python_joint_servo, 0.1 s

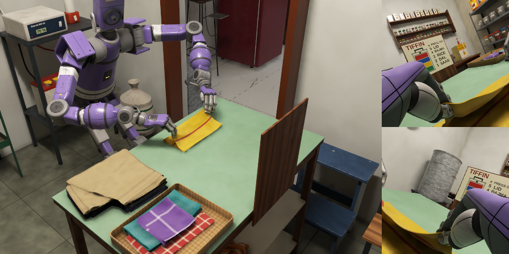R joints 77 49 -56 101 45 -19 31, 627 -99 868, 40 47 -79, 75 33 57, 0, tips 15 43 125, 22 50 126, 3 50 126, -12 47 122. L joints 128 53 -126 99 121 18 -16, 627 133 868, 40 -46 -79, -75 33 -57, 0, tips 16 -42 125, 22 -51 126, 7 -50 126, -12 -47 121. Torso joints 347. Base. Camera 1602 -1059 1766, -57 62 -54, 75 66 -2
right.servo_j([1.341, 0.857, -0.984, 1.754, 0.783, -0.335, 0.549])
right.gripper.move(0.000)
right.move_thumb(0.015, 0.043, 0.125)
right.move_index(0.022, 0.050, 0.126)
right.move_middle(0.003, 0.050, 0.126)
right.move_ring(-0.012, 0.047, 0.122)
left.servo_j([2.226, 0.916, -2.207, 1.736, 2.112, 0.316, -0.278])
left.gripper.move(0.000)
left.move_thumb(0.016, -0.042, 0.125)
left.move_index(0.022, -0.051, 0.126)
left.move_middle(0.007, -0.050, 0.126)
left.move_ring(-0.012, -0.047, 0.121)
torso.move(0.347)
base.move(0.000, 0.000, 0.000)

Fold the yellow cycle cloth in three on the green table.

right.servo_j([1.299, 0.853, -0.957, 1.767, 0.735, -0.323, 0.558])
right.move_thumb(0.020, 0.078, 0.105)
right.move_index(0.018, 0.028, 0.115)
right.move_middle(0.005, 0.037, 0.119)
left.servo_j([2.204, 0.923, -2.201, 1.744, 2.097, 0.334, -0.281])
left.move_thumb(0.019, -0.078, 0.105)
left.move_index(0.019, -0.028, 0.115)
left.move_middle(0.005, -0.037, 0.120)
